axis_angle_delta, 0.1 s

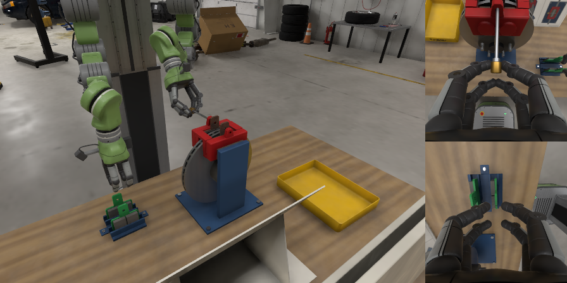R 535 -286 131, 0 0 -100, -100 0 0, 17, tips 18 -16 146, 18 16 146, -18 17 146, -18 -17 146. L 483 -13 261, 62 0 -79, 0 -100 0, 10, tips 18 13 146, 18 -13 146, -18 -5 145, -18 5 145. Base. Camera 1199 -417 640, -71 49 -51, 57 82 0

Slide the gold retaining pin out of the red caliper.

right position: 0.0 0.0 0.0; gripper: 1.7; thumb: 0.0 0.0 0.0; index: 0.0 0.0 0.0; middle: 0.0 0.0 0.0; ring: 0.0 0.0 0.0
left position: -0.1 0.0 -0.1; gripper: 0.0; thumb: 0.0 -0.3 -0.1; index: 0.0 0.5 -0.2; middle: 0.0 0.4 -0.2; ring: 0.0 -0.4 -0.2
base: 0.0 0.0 0.0
